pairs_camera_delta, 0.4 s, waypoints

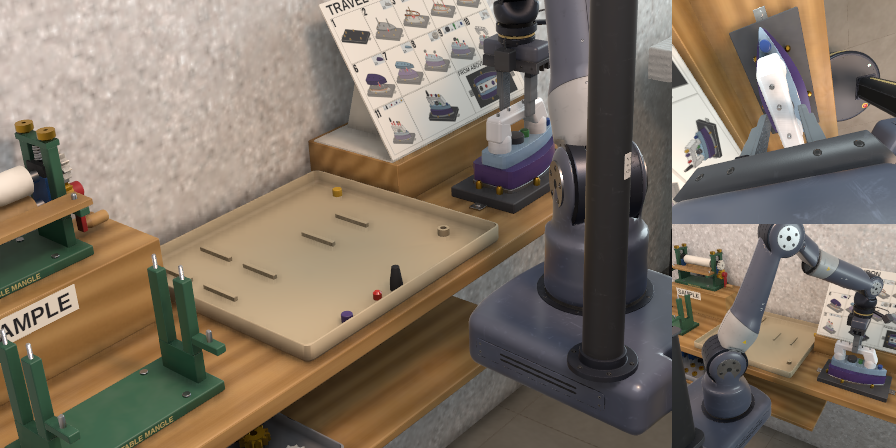R 320 -208 1975, 8 90 44, 73 24 -63, 42. Base. Camera 850, -8 -90 -44

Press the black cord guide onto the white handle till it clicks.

position x=-17 y=-31 z=-39 rotation rx=-0.3 ry=-3.4 rz=-1.7 grip=-12 | base forward=+0 left=+0 turn_left=+0.0
